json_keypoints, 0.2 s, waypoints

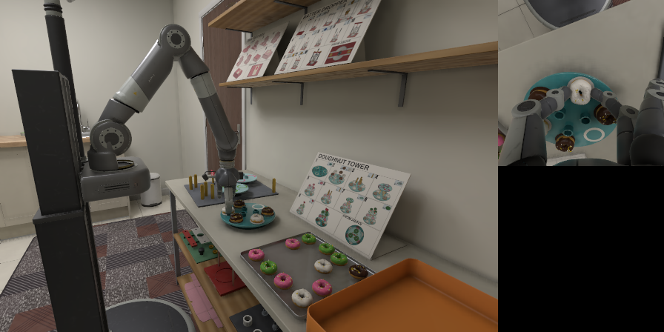R 463 -48 815, 0 -1 -100, 34 94 -1, 35, tips 0 -30 175, 30 120 161, 0 28 178, -30 122 159. Base. Camera 52 -991 1246, 46 85 -24, 88 -48 0
{"arm": {"points": [463.4, -46.9, 934.7, 453.7, -73.3, 814.8, 472.2, -21.9, 814.5], "thumb": [0.0, -30.3, 175.3], "index": [30.3, 120.2, 161.1], "middle": [0.0, 27.6, 177.8], "ring": [-30.3, 122.1, 159.4]}, "base": [0.0, 0.0, 0.000]}

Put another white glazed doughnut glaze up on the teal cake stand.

{"arm": {"points": [463.3, -47.0, 934.7, 451.7, -78.8, 814.9, 474.2, -16.5, 814.5], "thumb": [0.0, -38.3, 175.3], "index": [30.3, 124.6, 157.6], "middle": [0.0, 35.6, 177.8], "ring": [-30.3, 124.1, 157.4]}}
